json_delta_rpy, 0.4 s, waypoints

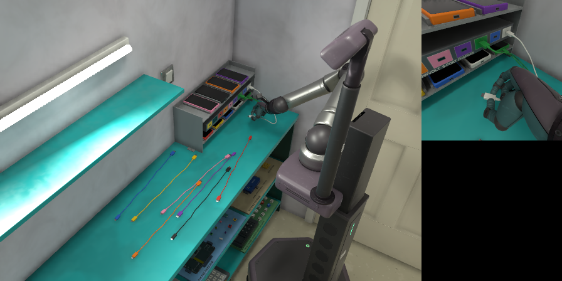R 551 -214 870, 41 35 -84, 65 -76 0, 2, tips 18 34 106, 18 58 108, 6 45 63, -10 43 56, -22 42 51. Base. Camera -466 1209 2165, 52 -57 -64, -73 -68 1

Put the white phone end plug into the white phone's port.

{"arm": {"position": {"x": 52.6, "y": -46.5, "z": -3.6}, "rotation": {"roll": 0.1, "pitch": -0.3, "yaw": -27.6}, "grip": 0.00, "thumb": {"thumb_x": -0.4, "thumb_y": 5.1, "thumb_z": -2.9}, "index": {"index_x": 1.2, "index_y": -6.1, "index_z": -3.2}, "middle": {"middle_x": 0.0, "middle_y": -0.2, "middle_z": 0.2}, "ring": {"ring_x": -0.3, "ring_y": -0.6, "ring_z": 0.1}, "little": {"little_x": 0.4, "little_y": 0.0, "little_z": 0.2}}, "base": {"forward": -0.1, "left": 0.0, "turn_left": 0.0}}
